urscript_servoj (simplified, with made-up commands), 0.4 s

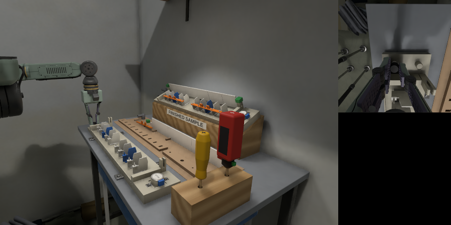R joints -99 95 83 120 82 93 72, 553 257 49, 0 0 -100, 100 -8 0, 16. Torso joints 619. Base. Camera 276 -690 339, 59 76 -26, 79 -61 1
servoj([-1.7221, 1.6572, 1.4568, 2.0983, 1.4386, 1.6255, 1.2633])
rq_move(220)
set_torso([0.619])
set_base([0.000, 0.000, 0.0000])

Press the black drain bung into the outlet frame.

servoj([-1.7211, 1.6347, 1.4968, 2.1048, 1.4772, 1.6028, 1.2605])
rq_move(237)
set_base([0.000, 0.000, -0.0001])
